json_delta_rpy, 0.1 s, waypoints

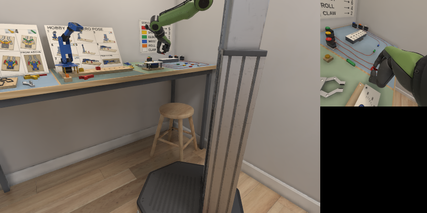R 283 -531 892, 18 -13 -98, -53 -85 2, 3, tips 18 33 106, 18 58 108, 6 45 63, -10 43 56. Base. Camera -12 661 990, 23 -90 -37, -97 -25 0

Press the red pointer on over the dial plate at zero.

{"arm": {"position": {"x": 28.1, "y": 48.1, "z": 15.8}, "rotation": {"roll": 2.5, "pitch": 1.3, "yaw": -18.5}, "grip": 0.00, "thumb": {"thumb_x": 0.0, "thumb_y": 2.4, "thumb_z": -2.1}, "index": {"index_x": 1.0, "index_y": -6.4, "index_z": -3.5}, "middle": {"middle_x": 0.0, "middle_y": 0.0, "middle_z": -0.1}, "ring": {"ring_x": 0.0, "ring_y": 0.0, "ring_z": -0.1}}, "base": {"forward": 0.4, "left": 0.0, "turn_left": 0.0}}
